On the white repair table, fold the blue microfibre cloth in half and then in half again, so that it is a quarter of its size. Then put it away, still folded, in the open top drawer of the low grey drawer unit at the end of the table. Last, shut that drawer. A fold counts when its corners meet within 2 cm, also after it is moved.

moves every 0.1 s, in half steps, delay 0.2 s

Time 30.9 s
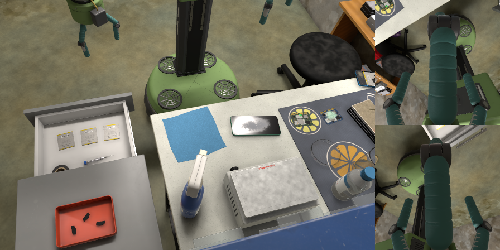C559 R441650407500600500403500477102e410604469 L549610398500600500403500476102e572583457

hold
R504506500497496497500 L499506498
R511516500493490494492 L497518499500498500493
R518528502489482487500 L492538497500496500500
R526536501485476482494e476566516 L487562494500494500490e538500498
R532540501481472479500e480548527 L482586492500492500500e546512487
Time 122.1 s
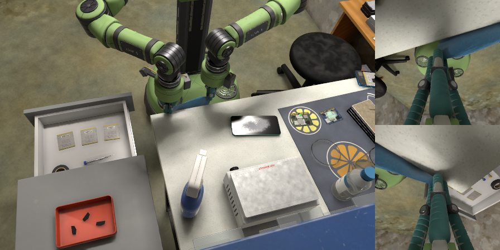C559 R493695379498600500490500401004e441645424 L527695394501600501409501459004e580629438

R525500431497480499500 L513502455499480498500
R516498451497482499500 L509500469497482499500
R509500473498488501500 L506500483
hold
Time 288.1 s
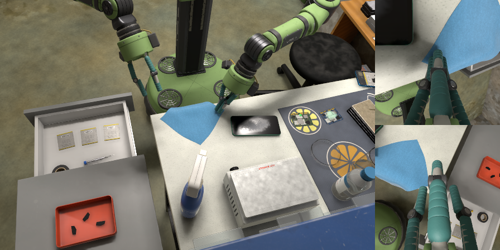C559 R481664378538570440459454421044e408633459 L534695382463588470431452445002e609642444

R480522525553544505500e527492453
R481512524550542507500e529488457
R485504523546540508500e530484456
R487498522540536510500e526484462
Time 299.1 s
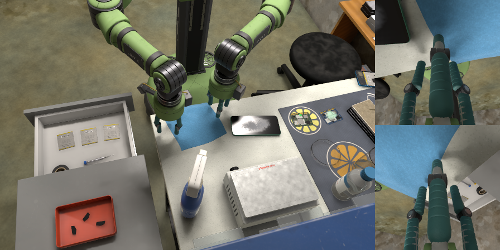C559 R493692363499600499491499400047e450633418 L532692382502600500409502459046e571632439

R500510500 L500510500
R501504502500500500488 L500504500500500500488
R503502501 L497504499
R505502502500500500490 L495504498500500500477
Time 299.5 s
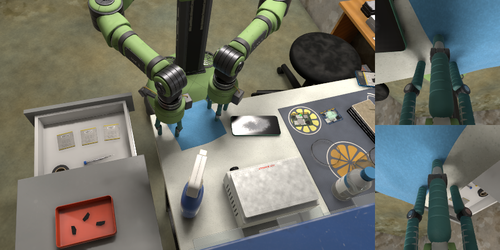C559 R493696364499600499491499400047e450634418 L532696381502600500409502459046e570635439

R505504502500500500490 L494504496
R507504502500500500490 L494504496502500499489
R507504502501500502490 L494506496
R505504502501500502490 L494506496499500498487
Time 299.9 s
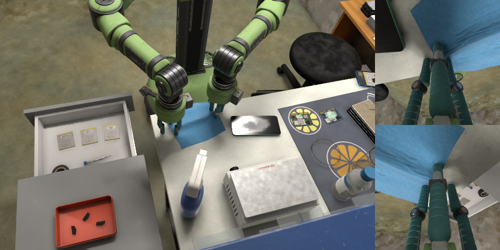C559 R494696364499600499491499400033e450634418 L531696381501600500409501459023e569635439

R508506503500500500490 L494506496
R507506502500500500493 L494506496
R505506502502500499493
R502504499
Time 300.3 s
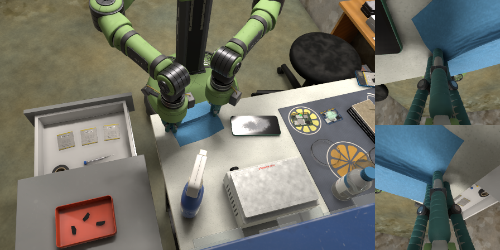C559 R495696365498600499491499400013e451634418 L530696380502600500409501459005e565635440

hold
R500504500500500500500
R500504500500500500490
hold
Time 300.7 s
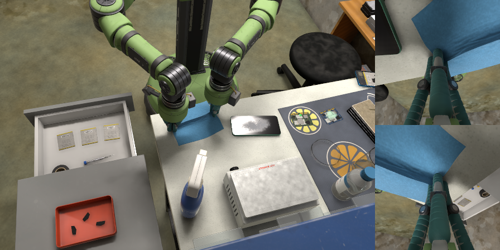C559 R496696365499600499491499400006e451635418 L529696380502600500409502459005e564635440

hold
R497480514500504500500 L496480512502502499500
R493456533500506500500 L495458526502506499500
R490442547500510500500 L493442537500508500500
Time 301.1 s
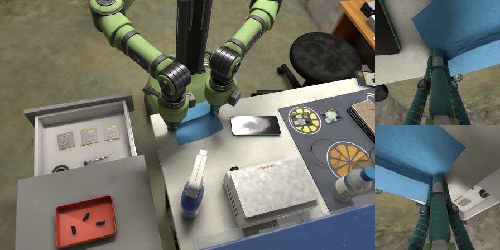C559 R496696365499600499491499400005e451635418 L529696380502600500409502459005e564635440

R490446557500510500500 L492446546501510502500
R487464563503510501500e457480521 L489464551501510502500e552472497
R484484566503510501500e452484527 L489484556501510502500
R479498579502508499500 L485498568502510499500
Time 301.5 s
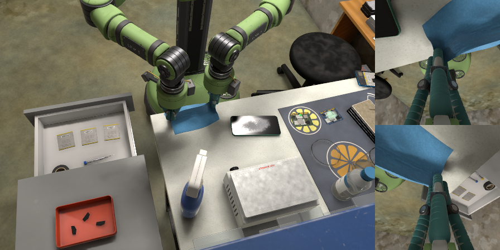C559 R494688372499600499485498401004e444631421 L528688386502600500407502463005e573631438

R477504590500508500500 L482504577502508499500
R476506588500508500500 L480506578502508499500
R479512574502508499500 L483510567500508500500
R487522545502506499500 L489520538
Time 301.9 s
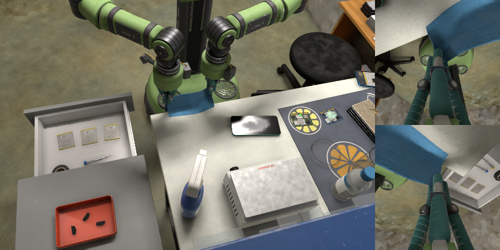C559 R491686386498600499480498402004e434630427 L526686398502600500405502469005e582628438

R496530517 L497530514
R503538492503500501500 L502538495e497516499
R509538477503498501500 L507540485503498501500e497518499
R512528465500490500500 L509528473501492502500e493510498
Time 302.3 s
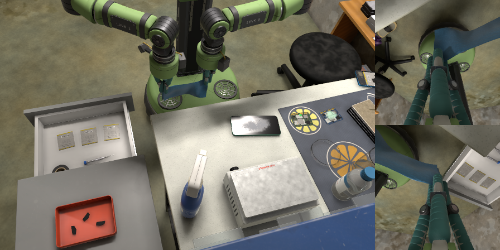C559 R488689396499600499476499403004e428631431 L524689406502600500404502472005e585630438

R518516451498484501500 L512516463500486500500
R524504433497482499500 L514504452498482501500
R530502416500482500500 L517502442500480500500
R534502404500480500500 L519502433500480500500
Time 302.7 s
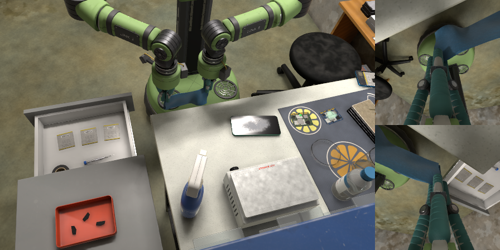C559 R490695391498600500481499402004e432633428 L525695402502600501405502468005e584632438

R535502401500480500500 L519502431500480500500
R532502404497480499500 L517500433498480501500
R529500414497480499500 L516500440497480499500
R524500433497480499500e564494478 L512500453497480499500
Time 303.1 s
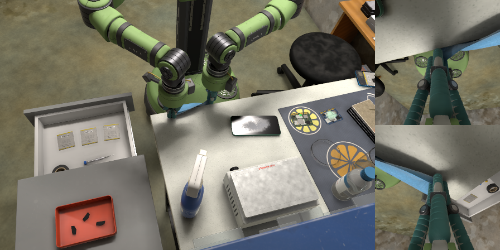C559 R495695376498600500491500400004e445634421 L528695392501600501409502458005e578633438

R518500452498480501500 L509502469499482498500
R509498473 L506500483500488500500
hold
L501500497498498501500
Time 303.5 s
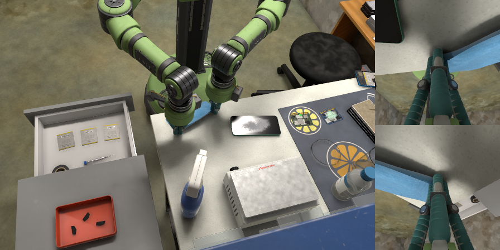C559 R500695361499600500505500400004e457634416 L530695382501600501416502446005e568635439

hold
hold
hold
R501504497 L501504497
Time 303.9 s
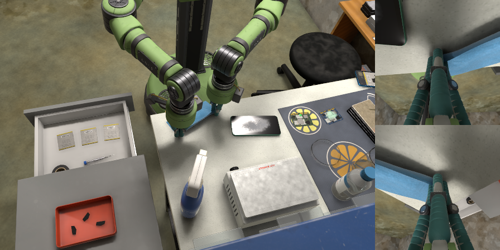C559 R501695360498600499508499400004e459634415 L531695381501600500418501443005e568635439

R502508495500500500510 L503508497500500500510
R505508490500500500507 L507508495502500499506
R504504488500500500514 L511504494500500500514
R501502487 L511504494
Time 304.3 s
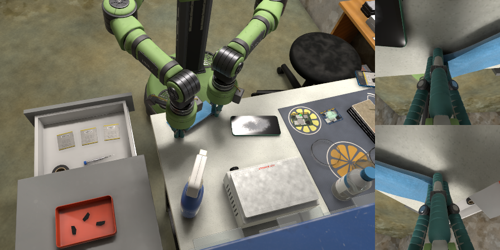C559 R501696359498600499508499400012e459634415 L531696380501600500418501443011e567635439

R501500487500500500518 L512502493500500500519
R501502487 L512502493
R501502487 L511504494
R500502489
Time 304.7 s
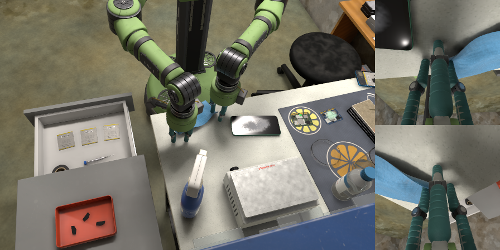C559 R501695357499600499508499400031e462634415 L533696379501600500418501443031e567635439

R500500494 L506500498
R498488494 L504490500499500498500
R496474495500500500506 L507476502499500498506
R493456498 L507456508
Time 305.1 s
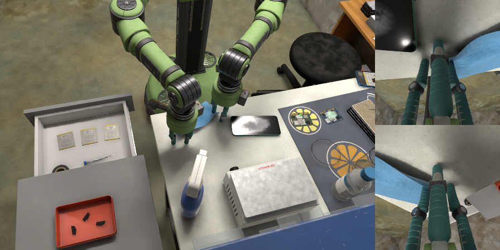C559 R501695355498600499508499400031e464634414 L534695379501600501418501443032e567635439

R491448505500496500503 L510440520500502500507e550458496
R494458513500486500500 L515434539500506500500e578454496
R498474522500474500500 L518438558500508500503
R503488531500464500500 L521440571499510503500
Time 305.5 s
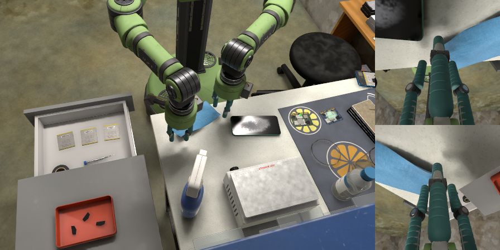C559 R500688355499600499509499400036e463631414 L536687381501600500417501444042e573631438

R503492537502460499500 L522438579499512503500
R506494543502456499500 L521446571501512502500
R506494545502456499497 L514460553
R505496541501458497500 L508478531503504501500
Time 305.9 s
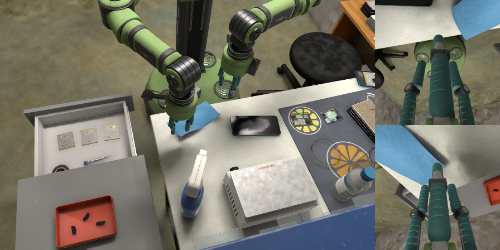C559 R501685361499600499531500405036e458630416 L540676393500600499414500450045e591624439

R505496535502464499500
R503498525502474499500
R503498514
hold
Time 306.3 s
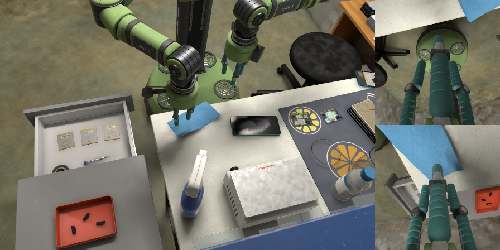C559 R502684368500600499554500416033e452630417 L541672399500600499412500452045e597621441

hold
R500502500502502499504
R506502498500512500500
R513504495500524500509e515496494
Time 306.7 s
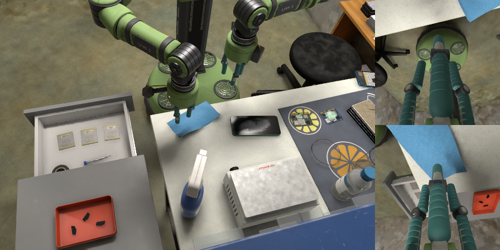C559 R502684369500600500557500418033e451630418 L541672399500600500412500452045e597621440

R521504492500534500500e519492495
R522506490499540498505e522496491
R522506490499542498500
R522506490499542498504
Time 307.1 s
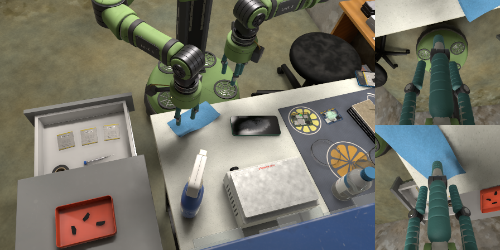C559 R504685368500600500543500410045e453629417 L541672399500600500412500452045e597621440

R522506490500542500500
R522506491500542500505
R522506490500542500500
R522506491497542499505
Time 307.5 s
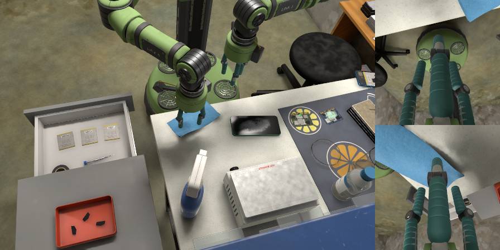C559 R508686366501600500518500402055e458630416 L541672399500600500412500452045e597621440

R522506490497542499500
R522506490498540501504
R522506490500540500500
R522506491500542500505
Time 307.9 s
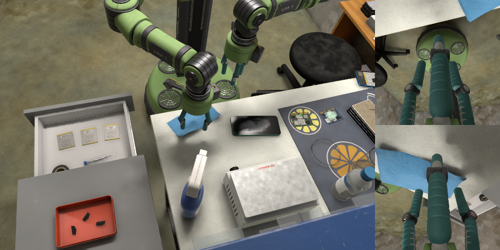C559 R512687365501600499491499400065e462631415 L541672399500600500412500452045e597621440

R521508492499542498500
R519510493499538498500
R512522493499526498500
R509532496500514500500e512508498
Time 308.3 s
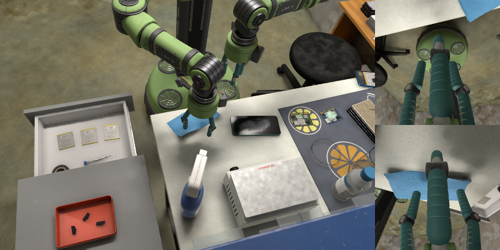C559 R516688363501600499465499406072e467631414 L541672399500600500412500452045e597621440

R504534499
R501528497
R499522498 L500498500
R500520500
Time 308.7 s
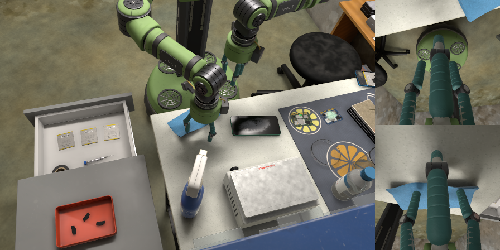C559 R518693362501600499457499410072e469633414 L541672399500600500412500452045e597621440

R500514500
hold
hold
hold
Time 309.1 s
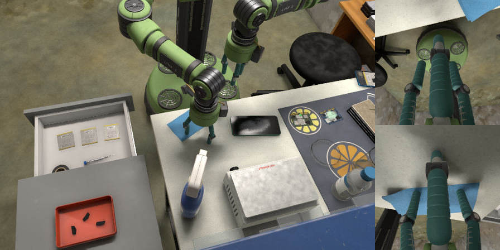C559 R518696362501600499457499410072e469635413 L541672399500600500412500452045e597621440

R491502499500504500500
R481502496500508500500
R472502494500514500500
R467502493499516498500
R467502491500516500500
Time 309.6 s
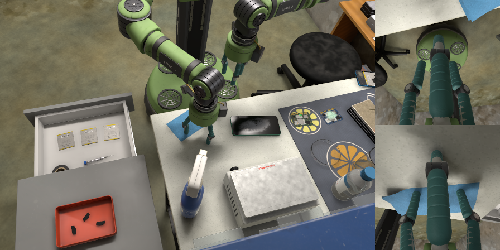C559 R517696362500600498455499411072e468635414 L541672399500600500412500452045e597621440

R467502491500516500500
R467502491500518500500
R467502491500518500500
R467502491500516500500
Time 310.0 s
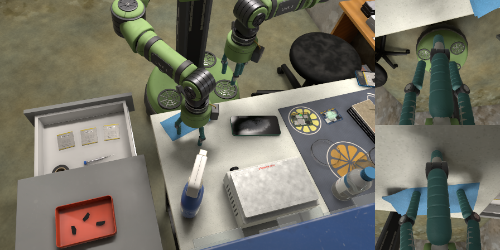C559 R511696361500600498446499416072e465635414 L541672399500600500412500452045e597621440

R467502491500516500500 L497500499498500501497
R467502491500516500500 L491502493495496504500
R467502491500516500500 L481504484489492511493
R467502491500516500500 L469506475484488519500
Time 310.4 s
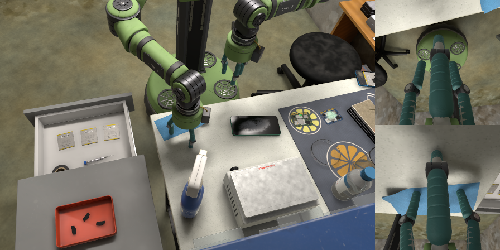C559 R505696359500600498437499422072e461635415 L541672399500600500412500452043e597621440

R467502491499516498500 L460508468479484523494e511510500
R469502492499516498500 L455508466478482526500e514510503
R474502493500514500500 L453508462476480526494
R483502496500508500500 L454508464476480526500
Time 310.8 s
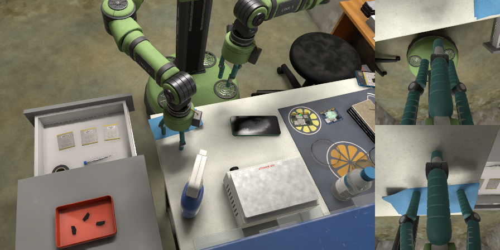C559 R499696358500600498430499429072e458635416 L536673395490599490416487447029e599623441

R492500497 L456508463476480526494
R499490498 L456508463476480526500
R500478500 L454508464476480526494
R498464501499498496500e490478502 L454506464474482527500
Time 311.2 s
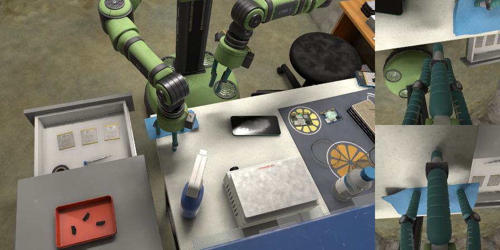C559 R495696357500600498425499434072e456635416 L528674389477594474428465440017e600626441

R493460503500496494500 L455506466474482527497
R483470506500492483500 L457506465474482527500
R476484511500486472500 L457508465476482526495
R471496513498482467500 L461506470481484522500
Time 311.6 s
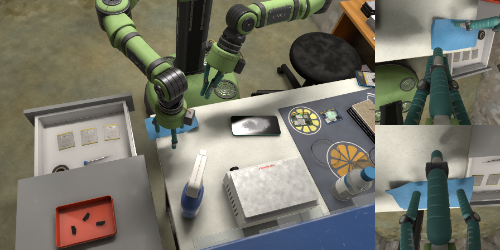C559 R495691357502600498426500433072e455632417 L520676382466583456443445439004e600630440

R469498514497480465500 L468502478484488519500
R467498515498480462500 L482500487
R467498515498480462500 L493500494496496506500
R465500515498480462500 L499500498
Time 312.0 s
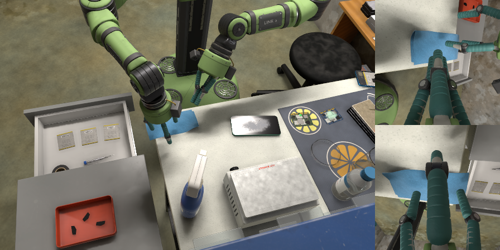C559 R491689359518598498433510427072e443634421 L513677377460573444457431442002e598636440

R465500515497480463500
R465498515497480465500
R466498517499480464500
R465498515499480464500
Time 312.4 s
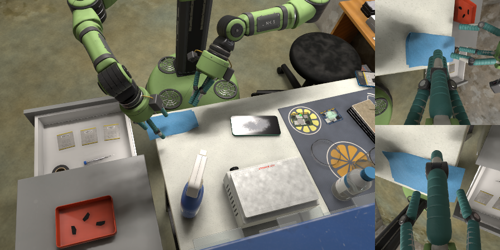C559 R484689362541591500447524419072e434638427 L511677376459569441461428443002e598637440

R465498515499480464500
R469498514498482467500
R475498512498486471500
hold
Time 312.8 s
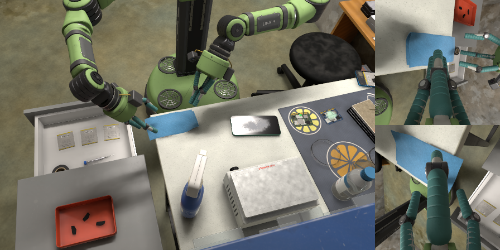C559 R477688365562578506466533412072e430642431 L511677376459569441461428443002e598637440

R494498502499496492500
R501500502
hold
hold
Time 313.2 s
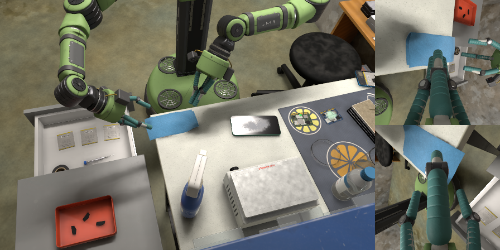C559 R474688367572569509477536410072e430644431 L511677376459569441461428443002e598637440

R502510499502500493500 L493508492496500501500
R501524497503502486500 L483516483493500503500e484510497
R505540496505504474500 L466534468488500507500e469532497
R507550495504504466500 L451548455483500511500e454544496
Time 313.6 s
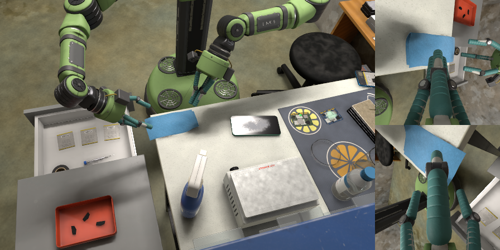C559 R474688367572569509477536410072e430645431 L511677376459569441461428443002e598637440

R515550499504504466500 L447558450482500513500
R522542500502504471500 L451556455482500513500
R527524505502504482500 L466552468
R529508508502502493496e494506507 L480548482
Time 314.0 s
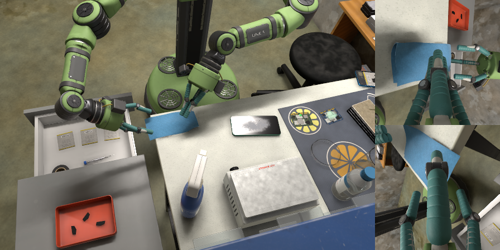C559 R475695367582556510482542411072e435652429 L505683370456562435464422449002e590644439

R524494508 L492536490
R517486506500500500485 L497526497
R505482502 L502514499
R498482501500500500486
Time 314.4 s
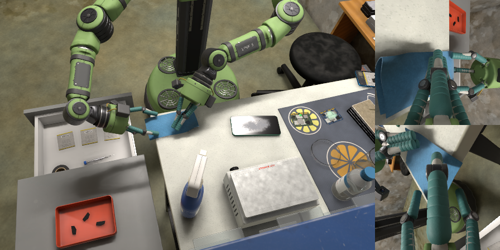C559 R480699367588547509485545412068e436655430 L499693364453556432468417454002e584652441

R494478500
R494466500499498496484
R494460500
R494454500499500496490
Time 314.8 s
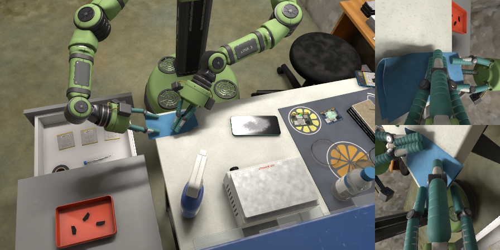C559 R480699368587548509484545412047e434654431 L498695363453556432469417454002e584653441

R494448500499500496490 L503504503
R496446501
R496444501
hold
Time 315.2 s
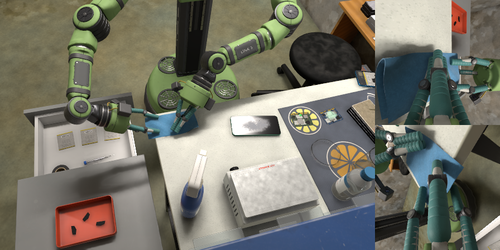C559 R480699368587548509484544412045e433654431 L498695363453556432469417454002e584652441

hold
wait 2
R496456501
R498470501499500496504
R498482501
